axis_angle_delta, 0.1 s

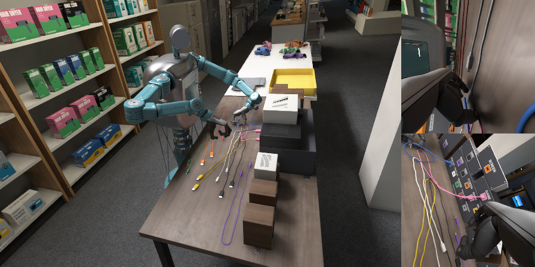R 431 -373 165, 13 -25 -96, 89 46 0, 18, tips 17 24 106, 17 70 108, 6 43 74. L 423 33 3, 0 -63 -78, 100 0 0, 12, tips 17 -28 106, 17 -66 108, 7 -44 74. Base. Camera 744 -1329 830, -35 78 -52, 94 33 -12

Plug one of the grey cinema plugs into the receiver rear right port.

right position: 0.0 0.0 0.0; gripper: 1.7; thumb: 0.0 0.0 0.0; index: 0.0 -0.1 0.0; middle: 0.0 0.0 0.0
left position: 0.0 0.0 -0.2; rotation: 0.32 -0.95 -0.02 0.5; gripper: 1.2; thumb: 0.1 0.0 0.0; index: 0.0 0.0 0.0; middle: 0.0 0.0 0.0
